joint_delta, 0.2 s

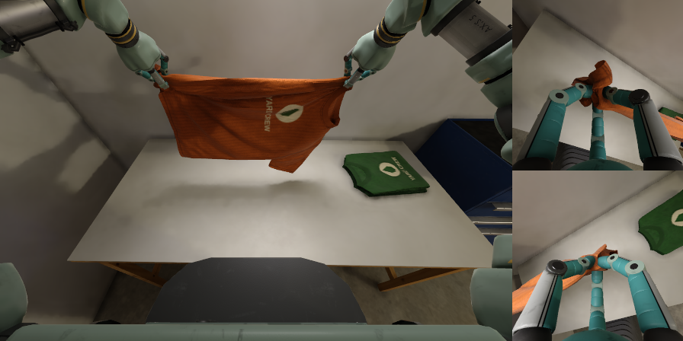R joints 104 41 -77 79 -138 104 -26, 678 -290 1322, 57 0 -82, -71 -50 -49, 5, tips 0 -12 145, 8 3 143, -9 5 143. L joints 119 41 -103 81 -117 86 -14, 672 289 1322, 56 0 -83, 72 -49 49, 6, tips 0 12 144, 10 -4 143, -10 -5 144. Torso joints 503. Base. Head 0 48. Camera 107 0 1536, 67 0 -75, 0 -100 0

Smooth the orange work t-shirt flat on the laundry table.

R474468516432487431495504t500518489i479489485m522488484 L463472515433488443496499t500483490i478511485m522512484 B500500500 E500500
